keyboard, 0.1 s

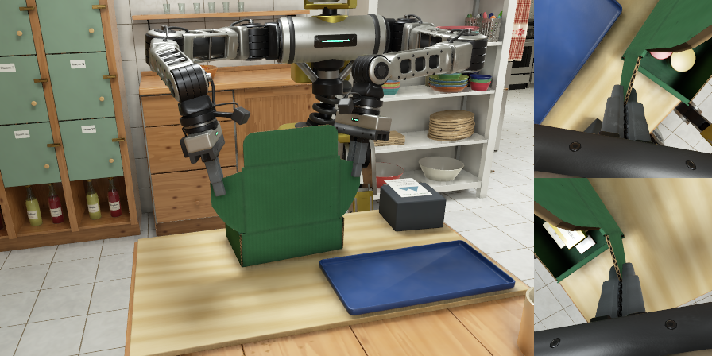R -100 337 835, 22 97 -5, -7 -3 -100, 2. L 176 338 921, -15 97 -16, -63 3 78, 2. Base. Camera 1302, -1 36 93, 100 3 0

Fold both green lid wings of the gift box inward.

R> d1 f1 w4 e4 x2 L> a3 f1 w3 k1 q4 x2
